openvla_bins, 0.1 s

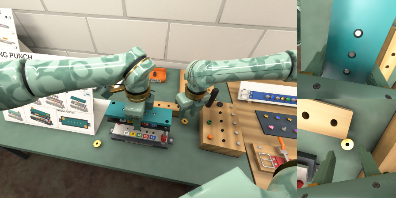R 155 64 563, -1 67 74, 94 -24 23, 42. L -30 66 471, 0 66 75, 18 -74 65, 58. Base. Head -22 49. Camera 526, 0 -66 -75

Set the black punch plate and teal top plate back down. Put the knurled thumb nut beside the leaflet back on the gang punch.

128 128 128 128 128 128 96 128 129 129 128 128 128 110 128 128 128 128 128
